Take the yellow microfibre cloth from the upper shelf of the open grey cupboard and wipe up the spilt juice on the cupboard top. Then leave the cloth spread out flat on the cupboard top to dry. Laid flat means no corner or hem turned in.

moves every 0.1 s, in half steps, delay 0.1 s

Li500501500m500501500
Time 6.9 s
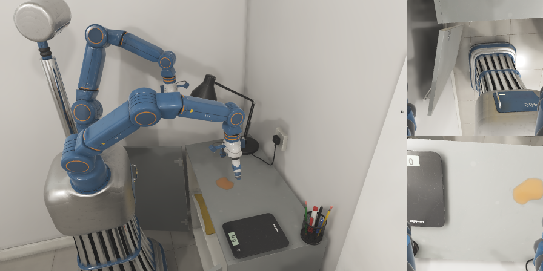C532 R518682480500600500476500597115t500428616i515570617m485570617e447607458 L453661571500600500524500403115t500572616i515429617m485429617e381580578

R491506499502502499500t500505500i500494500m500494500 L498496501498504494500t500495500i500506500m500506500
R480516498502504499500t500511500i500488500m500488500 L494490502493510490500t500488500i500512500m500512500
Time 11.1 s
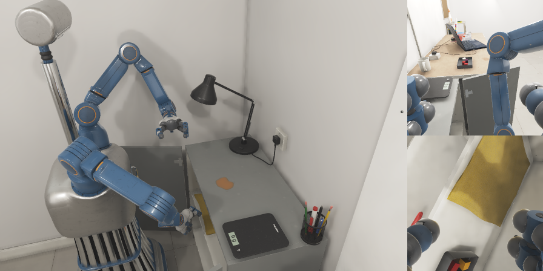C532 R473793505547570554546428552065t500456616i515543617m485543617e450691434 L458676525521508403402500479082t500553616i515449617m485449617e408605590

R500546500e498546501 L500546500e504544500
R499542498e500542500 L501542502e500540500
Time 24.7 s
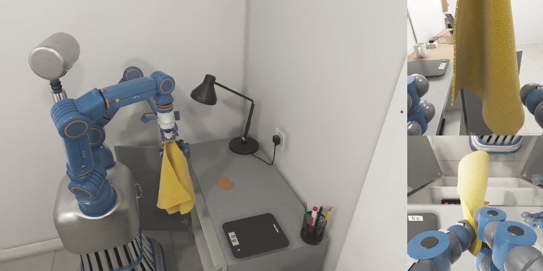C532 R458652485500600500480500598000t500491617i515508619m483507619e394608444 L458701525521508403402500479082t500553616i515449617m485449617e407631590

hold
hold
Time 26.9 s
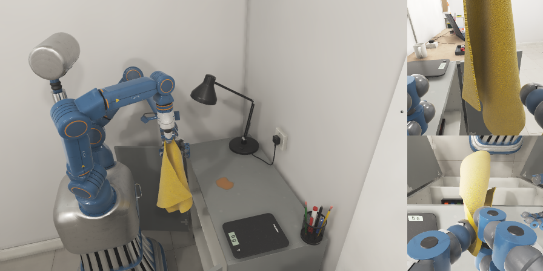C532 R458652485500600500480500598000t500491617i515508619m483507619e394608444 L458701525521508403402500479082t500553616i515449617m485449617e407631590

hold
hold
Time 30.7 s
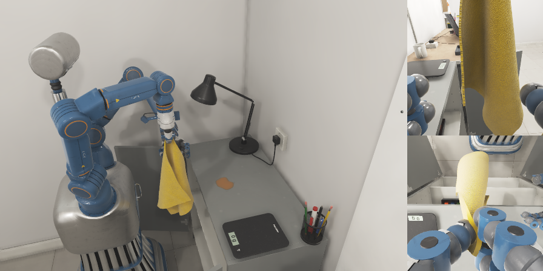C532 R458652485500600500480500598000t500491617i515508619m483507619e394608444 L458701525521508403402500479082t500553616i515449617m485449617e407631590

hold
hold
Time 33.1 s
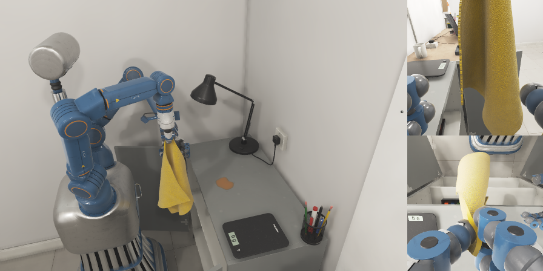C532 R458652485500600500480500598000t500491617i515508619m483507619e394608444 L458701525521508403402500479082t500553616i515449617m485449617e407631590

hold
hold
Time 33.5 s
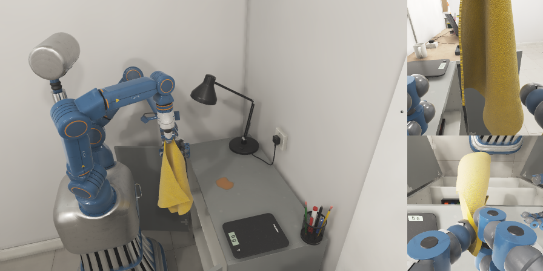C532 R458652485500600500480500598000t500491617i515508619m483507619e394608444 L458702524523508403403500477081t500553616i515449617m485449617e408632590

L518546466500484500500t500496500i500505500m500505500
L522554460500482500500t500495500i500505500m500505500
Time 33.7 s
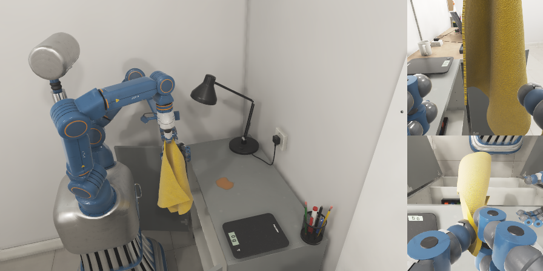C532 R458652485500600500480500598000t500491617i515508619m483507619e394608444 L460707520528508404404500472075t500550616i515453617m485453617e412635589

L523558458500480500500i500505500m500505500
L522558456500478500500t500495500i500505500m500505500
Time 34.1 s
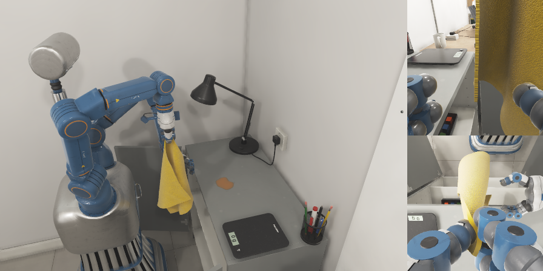C532 R458652485500600500480500598000t500491617i515508619m483507619e393608444 L466720510542507410409500458065t500545616i515457617m485457617e422646587

L523526458502490499500t500495500i500505500m500505500
L521514458t500495500i500505500m500505500
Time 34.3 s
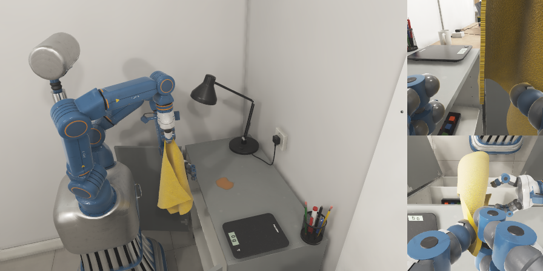C532 R458652485500600500480500598000t500491617i515508619m483507619e393608444 L468723506546508411411500454060t500543616i515460617m485460617e426650584

L520508459t500495500i500505500m500505500
L521504463t500495500i500505500m500505500
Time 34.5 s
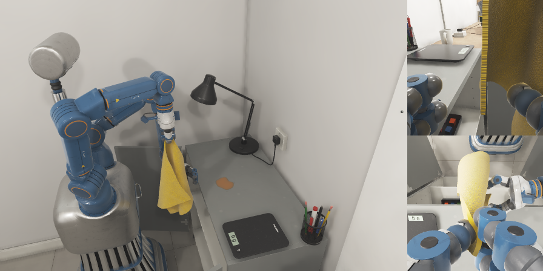C532 R458652485500600500480500598000t500491617i515508619m483507619e394608444 L471724501546508412411500454055t500540616i515462617m485462617e428651581

L516502467t500495500i500505500m500505500
L513500475t500495500i500505500m500505500
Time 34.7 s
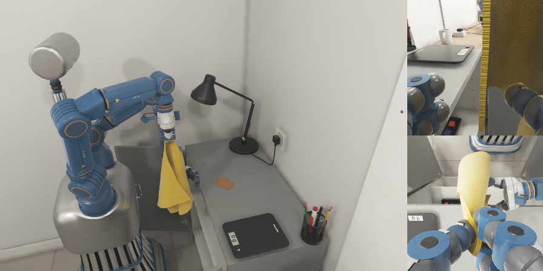C532 R458652485500600500480500598000t500491617i515508619m483507619e394608444 L473724497546508412411500454050t500537616i515465617m485465617e429652579

L507500486t500494500i500505500m500505500
Lt500494500i500505500m500505500
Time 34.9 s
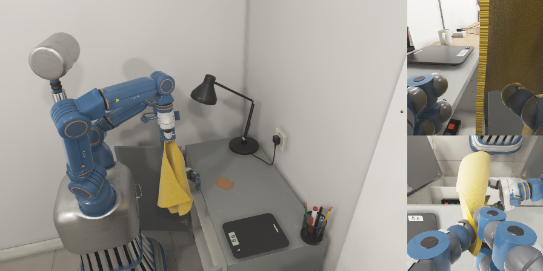C532 R458652485500600500480500598000t500491617i515508619m483507619e394608444 L474724495546508412411500454045t500535616i515467617m485467617e430653577

Lt500494500i500505500m500505500
Lt500494500i500505500m500505500
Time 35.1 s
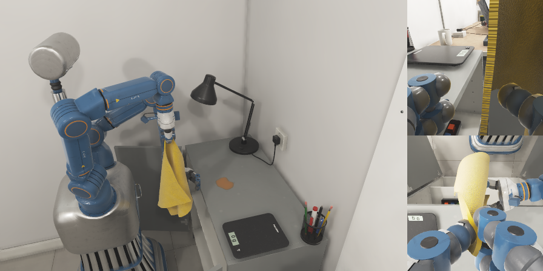C532 R458652485500600500480500598000t500491617i515508619m483507619e394608444 L474724495546508412411500454039t500531616i515470617m485470617e430653577

Lt500494500i500505500m500505500
Lt500494500i500505500m500505500
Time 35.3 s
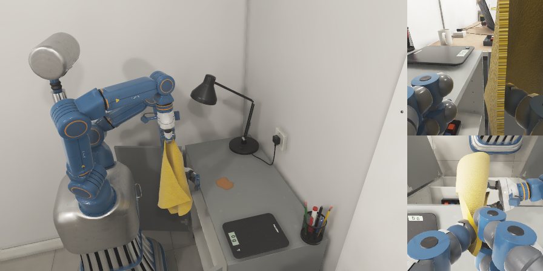C532 R458652485500600500480500598000t500491617i515508619m483507619e394608444 L474724495546508412411500454033t500528616i515472618m485472618e430653577

Lt500494500i500505500m500505500
Lt500494500i500505500m500505500
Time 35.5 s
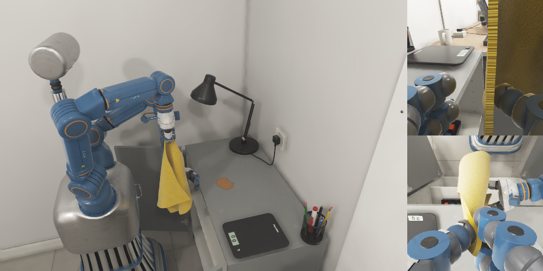C532 R458652485500600500480500598000t500491617i515508619m483507619e394608444 L474724495546508412411500454028t500525616i515475618m485475618e430653577

Lt500494500i500506500m500506500
Lt500494500i500506500m500506500
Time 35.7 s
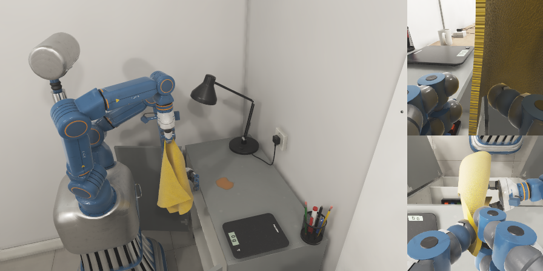C532 R458652485500600500480500598000t500491617i515508619m483507619e394608444 L474724495546508412411500454022t500522616i515477618m485477618e430653577

Lt500494500i500506500m500506500
Lt500494500i500506500m500506500
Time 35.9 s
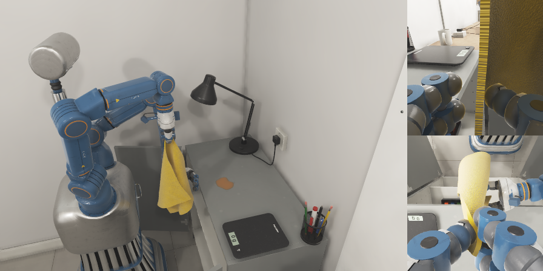C532 R458652485500600500480500598000t500491617i515508619m483507619e394608444 L474724495546508412411500454016t500519616i515480618m485480618e430653577

Lt500494499i500506499m500506499
Lt500494499i500507501m500507501
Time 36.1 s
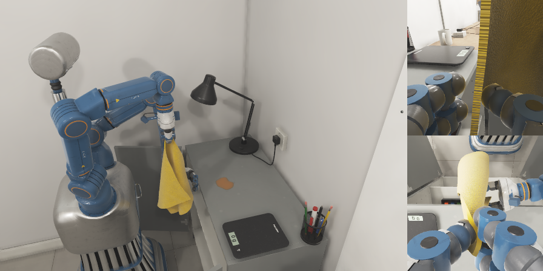C532 R458652485500600500480500598000t500491617i515508619m483507619e394608444 L474724495546508412411500454010t500515616i515483618m485483618e430653577

Lt500494499i500507502m500507502
Lt500495500i500507502m500507502
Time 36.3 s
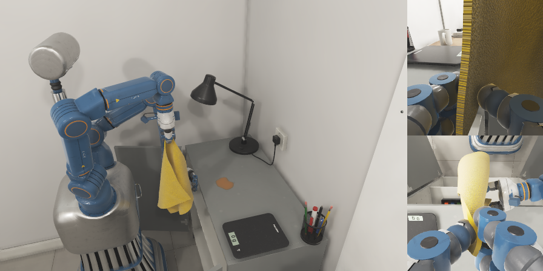C532 R458652485500600500480500598000t500491617i515508619m483507619e394608444 L474724495546508412411500454004t500512616i515486619m485486619e430653577

Lt500495500i500507499m500507499
Lt500495500i500507498m500507498
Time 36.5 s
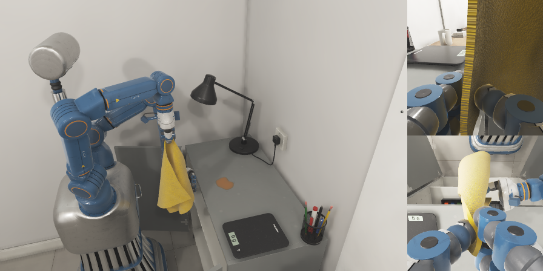C532 R458652485500600500480500598000t500491617i515508619m483507619e394608444 L474724495546508412411500454000t500510616i515489621m485489621e430653577

Lt500495500
Lt500497500
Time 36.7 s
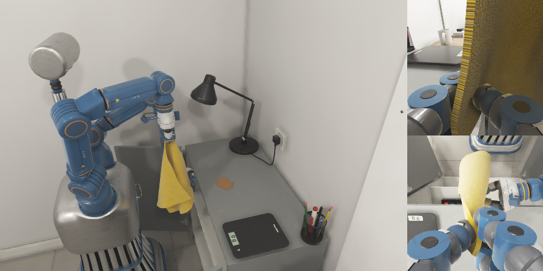C532 R458652485500600500480500598000t500491617i515508619m483507619e394608444 L474724495546508412411500454000t500509617i515490621m485489621e430653577

Lt500500499
Li500505498
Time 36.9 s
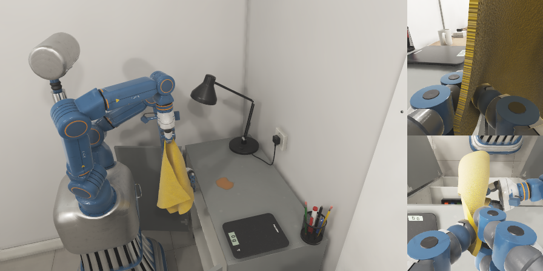C532 R458652485500600500480500598000t500491617i515508619m483507619e394608444 L474724495546508412411500454000t500509617i515490621m484489621e430653577

hold
Li500501499m501502499
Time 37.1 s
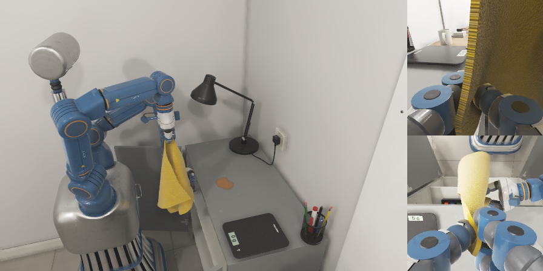C532 R458652485500600500480500598000t500491617i515508619m483507619e394608444 L474724495546508412411500454000t500510617i515491620m484490620e430653577

Lt500493497i500502499m501503499
Lt500490494i500505497m501506497
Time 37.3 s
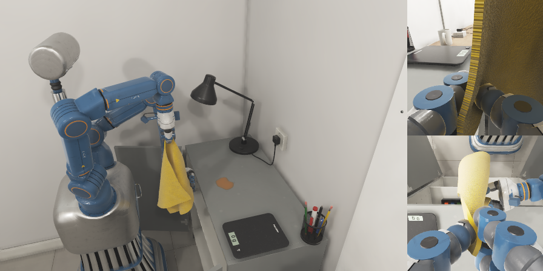C532 R458652485500600500480500598000t500491617i515508619m483507619e394608444 L474724495546508412411500454000t500511617i516492620m484490620e430653577

Lt500487492i500507496m501509495
hold
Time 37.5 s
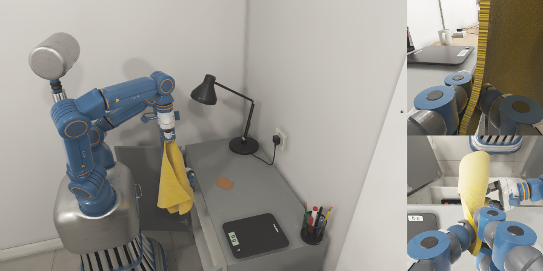C532 R458652485500600500480500598000t500491617i515508619m483507619e394608444 L474724495546508412411500454000t500510617i516492619m484490620e430653577

hold
hold
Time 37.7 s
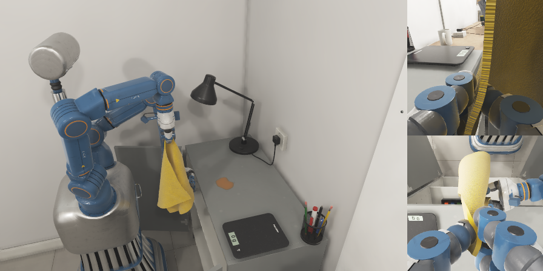C532 R458652485500600500480500598000t500491617i515508619m483507619e394608444 L474724495546508412411500454000t500509617i516493619m484490620e430653577

hold
hold
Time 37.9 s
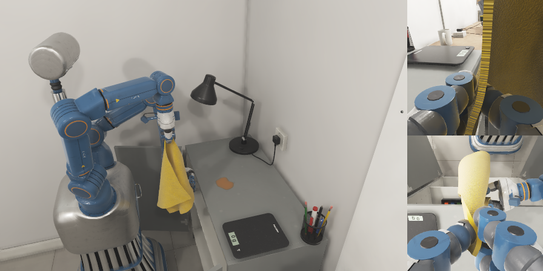C532 R458652485500600500480500598000t500491617i515508619m483507619e394608444 L474724495546508412411500454000t500509617i516493619m484490620e430653577

Lm501509496
hold
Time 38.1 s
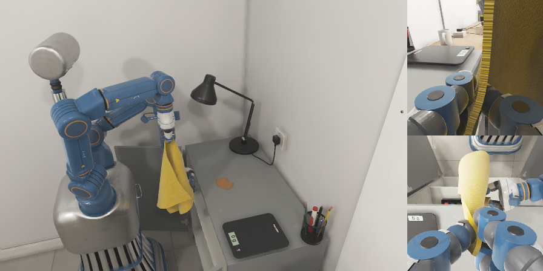C532 R458652485500600500480500598000t500491617i515508619m483507619e394608444 L474724495546508412411500454000t500509617i516493619m484490620e430653577

hold
hold
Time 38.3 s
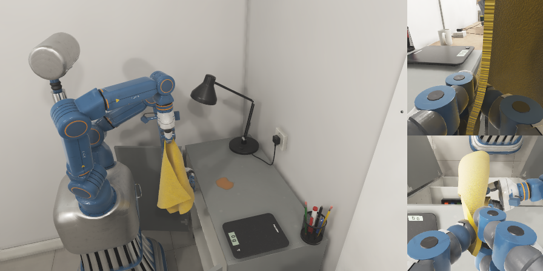C532 R458652485500600500480500598000t500491617i515508619m483507619e394608444 L474724495546508412411500454000t500509617i516493619m484491620e430653577

hold
hold
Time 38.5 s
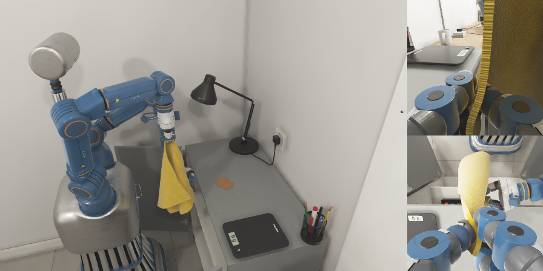C532 R458652485500600500480500598000t500491617i515508619m483507619e394608444 L474724495546508412411500454000t500509617i516493619m483491620e430653577

hold
hold
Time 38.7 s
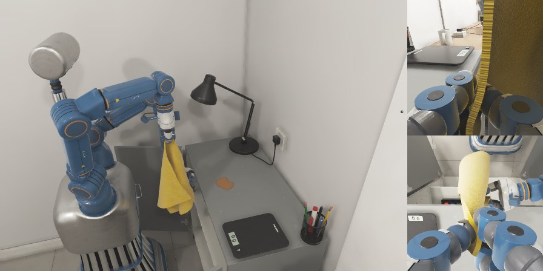C532 R458652485500600500480500598000t500491617i515508619m483507619e394608444 L474724495546508412411500454000t500509617i516493619m483491620e430653577

R491516480493494503500 L513502514509506505500
R486532456483488507500 L523506534519512509500
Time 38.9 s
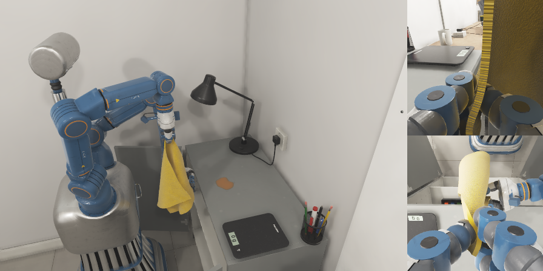C532 R458654484499600498478502598000t500491617i515508619m483507619e393608444 L475725497544511411411500455000t500509617i516493619m483491620e429652578

R491546439478486509500 L519504550524516511500
R504556429474484511500 L510500559527518512500
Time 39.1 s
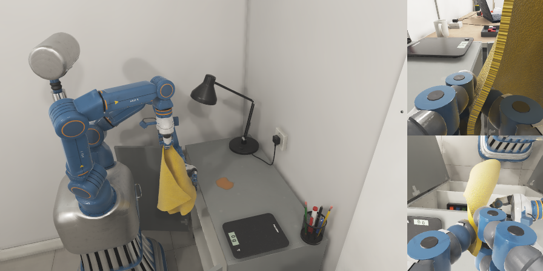C532 R457659477496599489473509596000t500491617i515508619m483507619e392607444 L477725502538521410408500461000t500509617i516493619m483491620e427648578

R520562424474482511500 L495496561527518512500
R536566426475482513500 L480492556525520513500
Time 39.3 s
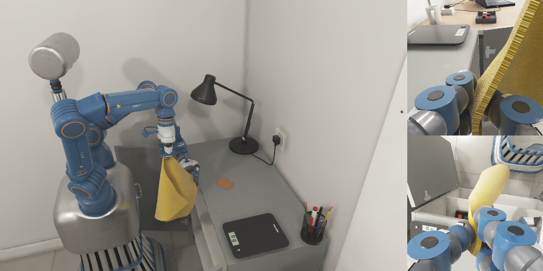C532 R459666469493598479466517592000t500491617i515508619m483507619e395608443 L477725509531532410406500467000t500509617i516493619m483491620e424643579

R550568438477484512500 L467490551524520511500
R560570451479484513500 L460488543523520512500
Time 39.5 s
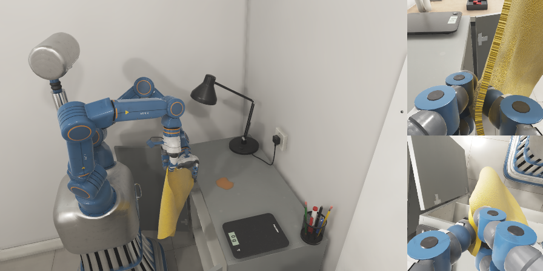C532 R464674461489595470459523588000t500491617i515508619m483507619e403611441 L474724515523541412403498474000t500509617i516493619m483491620e420637578

R566570466483484512500 L460488534524520511500
R569572479489482509500 L464492528526518511500
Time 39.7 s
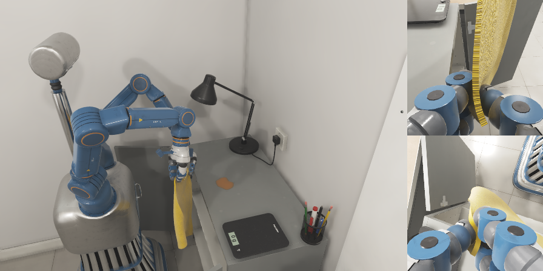C532 R471682457487592463452526584000t500491617i515508619m483507619e413615439 L469722519514550415402496481000t500509617i517493619m483491620e417633577

R571576494495480509500 L476496525530516509500
R568576506499480507500 L489500526534514507500
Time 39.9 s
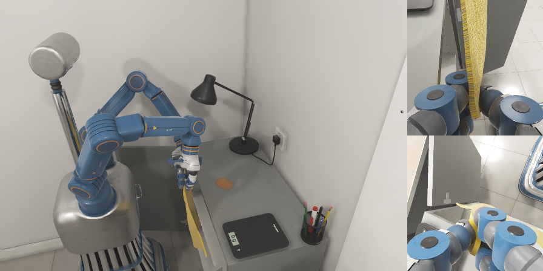C532 R479690456486591461445526579000t500491617i515508619m483507619e423621439 L466722522508560420401495486000t500509617i517493619m483491620e414629574

R560572514502480506500e569554499 L509504531535510505500e494478455
R554568519508480503500 L521510534536506502500
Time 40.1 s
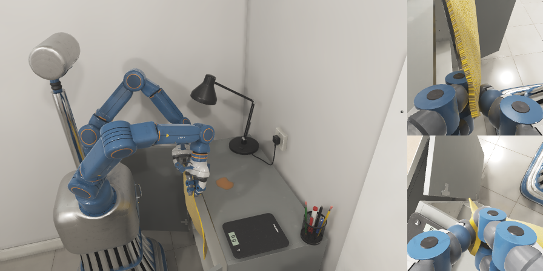C532 R486699458486591460438523575000t500491617i515508619m482507619e431628439 L467722525504570429401494489000t500509617i518493619m483491620e414627569

R548564521512478502500 L530512535537504500500
R544562522513478501500i500493496 L535514535537504500500
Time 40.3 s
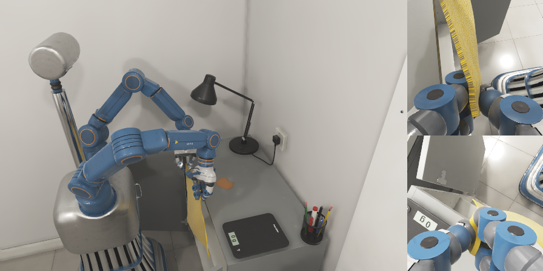C532 R491706460488592463432519570000t500491617i515508620m482507619e437633439 L471724529503579439401496490000t500509616i518493619m483491620e414626564

R543560525513480499500 L539514536537504500500
R545560524513480499500 L543516534538504497500
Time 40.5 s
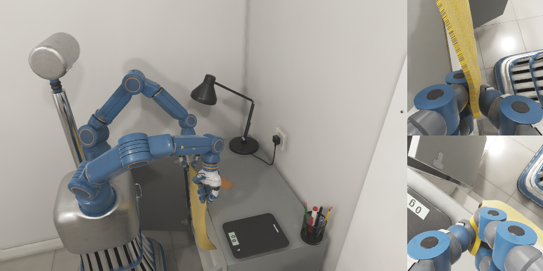C532 R496713463490594467426516565000t500491616i516508620m482507619e441637439 L475725533502587451400497491000t500509616i518493619m483491620e416627559

R550558526514478496500t500511493 L547514534537504495500
R557552528514478492500 L553512534534502494500t500489493
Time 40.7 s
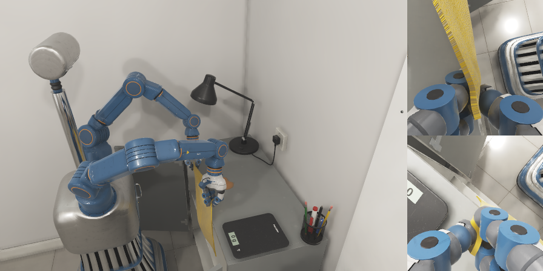C532 R501720466494596471421513560000t500491616i516508620m482507619e445642440 L481727536503593464400500493000t500508616i518493619m483491620e418628553

R564544527512478488500 L561512531529500492500
R567534526509480485500e527542508 L566510528524500490500
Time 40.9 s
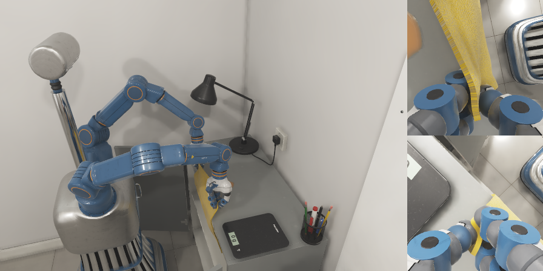C532 R508725469499597476416513553000t500492616i516508620m482507619e448647441 L487728539506596474400504493000t500508616i518493619m483491620e421631549

R571524524507482482500 L568508528520500485500
R572516521507484480500 L569506525514498483500
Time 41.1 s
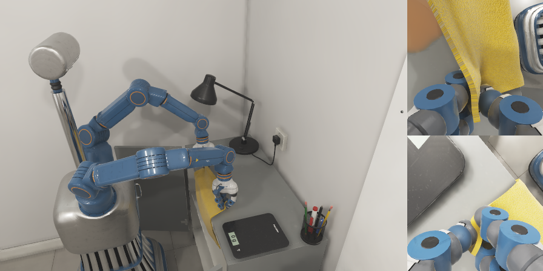C532 R516728472507597479414516548000t500492616i516509620m482507619e451652442 L495729542511598482401510493000t500508616i518493619m483491620e424635546

R571508520506486478500 L568502523512496482500
R571502518505488476500 L567502519508498483500e521534489
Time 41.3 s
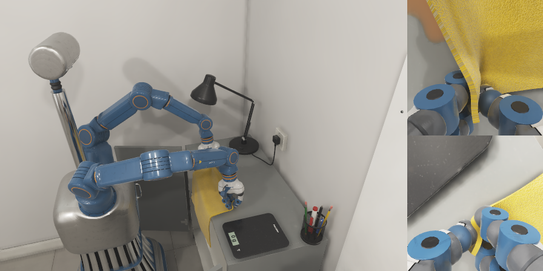C532 R524730475515597481412522543000t500492616i516508620m482507619e453654444 L503729545517598487402517492000t500508616i518493619m483491620e426638545

R572500515505490476500 L567502519506498482500
R571498513503490477500 L567502519505496481500
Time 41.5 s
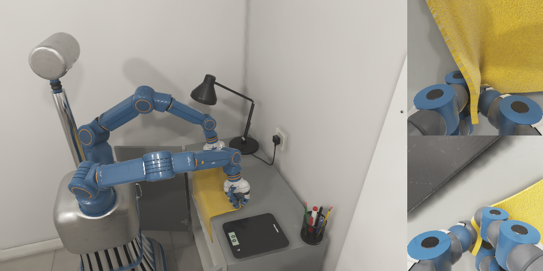C532 R531730476524596484413528540000t500492616i516508620m482507619e455657446 L510729546524597489403523492000t500508616i518493619m483491620e429642544

R570496516503490477500 L569502519504496479500
R571494513503490477500 L569502519504498479500
